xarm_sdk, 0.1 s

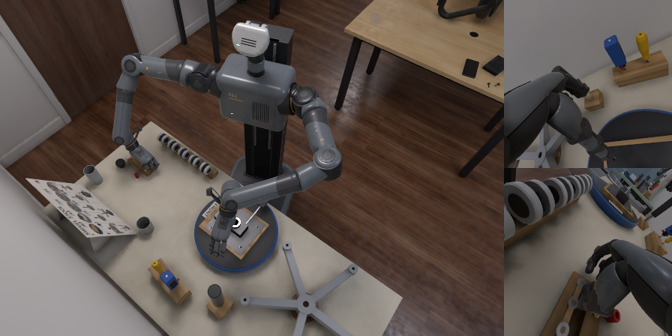R 285 -486 32, 0 1 -100, 33 94 1, 10, tips 17 28 107, 26 65 109, 6 44 75, -13 40 67. L 605 47 254, 0 0 -100, -100 0 0, 96, tips 17 13 122, 29 -106 123, 6 -107 125, -18 -107 121. Base. Camera 1021 329 1516, -50 -18 -84, -33 94 -1
right.set_servo_cartesian([284.5, -485.8, 32.3, 179.6, 0.1, 160.6])
right.set_gripper_position(85)
right.move_thumb(17.4, 28.1, 107.2)
right.move_index(25.6, 64.7, 108.9)
right.move_middle(5.6, 43.8, 75.0)
right.move_ring(-13.1, 40.2, 66.9)
left.set_servo_cartesian([605.2, 46.7, 254.2, 180.0, 0.0, -90.0])
left.set_gripper_position(850)
left.move_thumb(16.9, 12.6, 122.0)
left.move_index(29.1, -106.0, 123.5)
left.move_middle(5.6, -106.9, 124.6)
left.move_ring(-18.0, -107.0, 121.0)
base.move(0.0, 0.0, 0.0)

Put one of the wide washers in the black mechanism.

right.set_servo_cartesian([284.9, -485.4, 32.5, 180.0, 0.2, 160.6])
right.set_gripper_position(87)
right.move_thumb(17.5, 28.0, 107.2)
right.move_index(25.6, 65.4, 108.4)
right.move_middle(5.6, 43.8, 75.1)
right.move_ring(-13.1, 40.2, 67.0)
left.set_servo_cartesian([604.3, 47.5, 254.3, 180.0, 0.0, -90.0])
